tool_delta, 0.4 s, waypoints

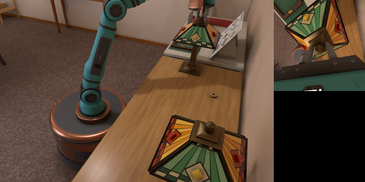R 403 436 1287, 0 100 0, 74 0 -67, 41. Base. Camera 809, 1 62 78, 100 -1 0

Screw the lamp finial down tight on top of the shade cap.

R486490450500500479539 B500500500
